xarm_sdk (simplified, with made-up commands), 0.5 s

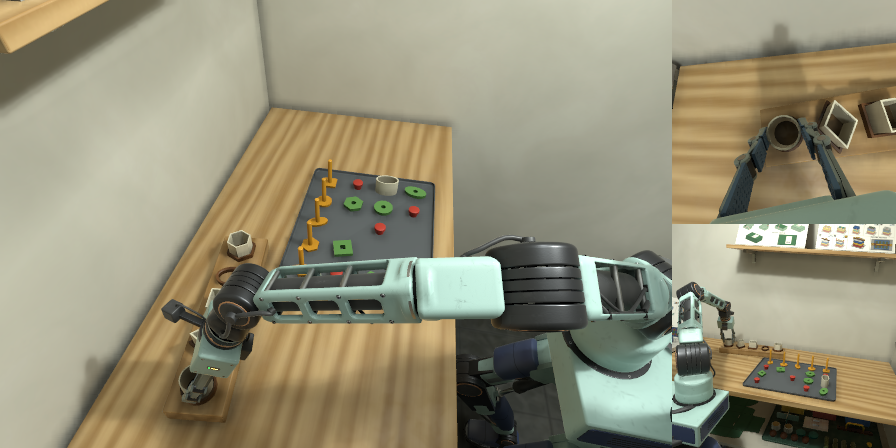R 752 207 901, 44 10 -89, 21 -98 0, 51. Base. Camera 454 461 1606, 13 -69 -71, -98 -20 1
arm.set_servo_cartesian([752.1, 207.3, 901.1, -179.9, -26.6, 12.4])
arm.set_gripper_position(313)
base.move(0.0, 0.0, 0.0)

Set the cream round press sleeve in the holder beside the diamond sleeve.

arm.set_servo_cartesian([752.3, 206.3, 899.1, -179.8, -26.2, 12.3])
arm.set_gripper_position(407)
base.move(0.0, -0.1, 0.0)
